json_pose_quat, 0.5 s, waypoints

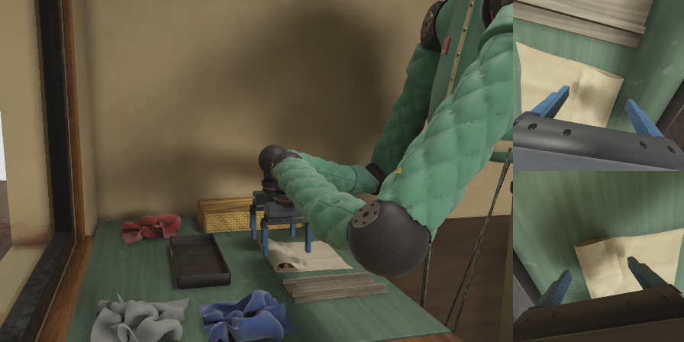R 561 -162 46, 0 0 -100, -97 -24 0, 102. L 530 -30 46, -1 0 -100, 97 23 -1, 102. Base. Camera 599 1159 467, 1 -98 -18, -100 -1 1
{"right": {"position": [0.561, -0.162, 0.046], "rotation": [0.000, -0.787, 0.618, -0.001], "gripper": 0.102}, "left": {"position": [0.530, -0.030, 0.046], "rotation": [0.001, -0.619, -0.786, 0.003], "gripper": 0.102}, "base": [0.000, 0.000, 0.000]}

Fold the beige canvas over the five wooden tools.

{"right": {"position": [0.562, -0.162, 0.018], "rotation": [0.001, -0.787, 0.618, -0.002]}, "left": {"position": [0.530, -0.030, 0.019], "rotation": [0.001, -0.619, -0.786, 0.002]}}
